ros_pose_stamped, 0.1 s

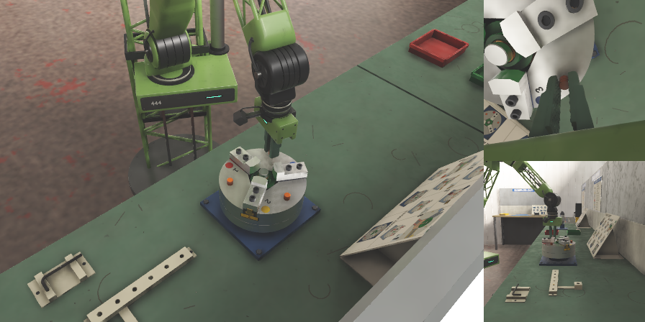R 709 194 118, 0 0 -100, -96 -26 0, 13. Base. Camera 1396 -42 838, -68 16 -72, 21 98 2
pose: {position: {x: 0.7088, y: 0.1944, z: 0.1180}, orientation: {x: -0.795, y: 0.607, z: 0.001, w: 0.001}}
gripper: {position: 0.0128}
base: {forward: 0.0000, left: 0.0000, turn_left: 0.000}

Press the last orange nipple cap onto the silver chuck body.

pose: {position: {x: 0.7088, y: 0.1950, z: 0.1123}, orientation: {x: -0.795, y: 0.607, z: 0.000, w: 0.001}}
gripper: {position: 0.0005}
